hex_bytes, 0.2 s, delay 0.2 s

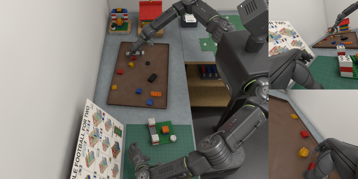R -38 1028 1067, 0 100 -1, -97 0 -22, 33, tips 13 8 104, 13 71 105, 5 37 63, -8 33 55, -18 33 50. L -10 1027 409, 20 81 55, 66 30 -69, 81, tips 13 10 103, 18 -89 104, 3 -90 105, -11 -90 102, -24 -88 86. Base. Camera 1093, -4 79 61, 100 5 0

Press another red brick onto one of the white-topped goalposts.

7B97F880B80080080096E800800800800800800800800800800800800800800800800800800800800800000800800800800800800800800800800800800800800800800800800
